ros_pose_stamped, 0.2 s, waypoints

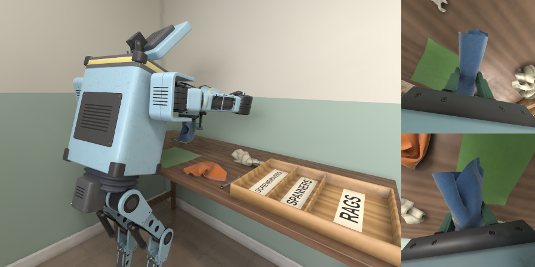R 353 -108 1011, 11 4 -99, -21 98 1, 48. L 490 -78 1010, -13 -3 -99, 21 -98 0, 35. Base. Camera -596 -719 1246, 85 48 -22, 49 -87 2
right_pose: {position: {x: 0.3533, y: -0.1080, z: 1.0111}, orientation: {x: -0.107, y: 0.992, z: 0.012, w: 0.059}}
right_gripper: {position: 0.0482}
left_pose: {position: {x: 0.4899, y: -0.0784, z: 1.0098}, orientation: {x: 0.992, y: 0.106, z: -0.064, w: 0.007}}
left_gripper: {position: 0.0351}
base: {forward: 0.0000, left: 0.0000, turn_left: 0.000}

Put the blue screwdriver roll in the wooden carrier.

right_pose: {position: {x: 0.3528, y: -0.1093, z: 1.0113}, orientation: {x: -0.109, y: 0.992, z: 0.009, w: 0.059}}
right_gripper: {position: 0.0434}
left_pose: {position: {x: 0.4902, y: -0.0782, z: 1.0100}, orientation: {x: 0.993, y: 0.100, z: -0.064, w: 0.003}}
left_gripper: {position: 0.0292}
base: {forward: -0.0009, left: -0.0030, turn_left: -0.003}
